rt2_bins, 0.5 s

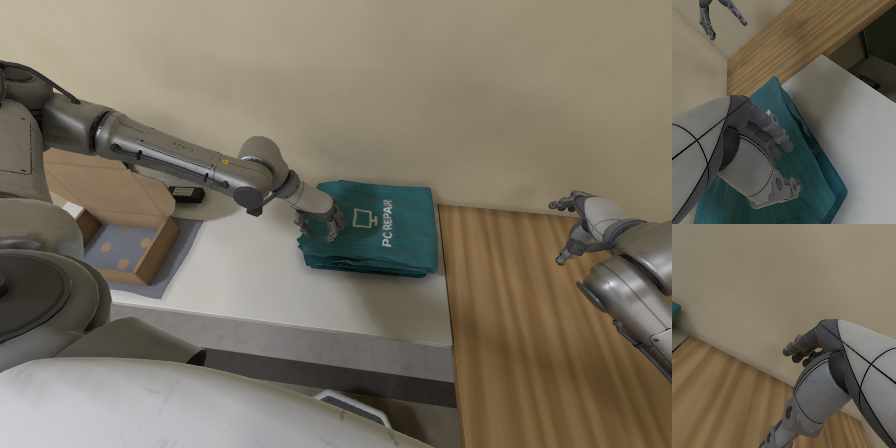R 615 -288 202, 28 2 -96, 96 6 28, 104, tips 9 -10 133, 25 113 135, 6 113 135, -12 113 132. L 490 207 118, 1 1 -100, -23 97 0, 34, tips 14 -26 134, 25 -76 136, 7 -76 135, -12 -77 131. Base. Head 20 53. Camera 125 26 694, 57 21 -80, 35 -94 0

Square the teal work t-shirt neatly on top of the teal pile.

0 128 128 128 128 128 128 0 128 128 128 128 128 128 128 128 128 128 128 128 143 126 176 130 122 128 73 126 142 127 128 114 128 128 114 128 128 114 128 128 128 128 128 128
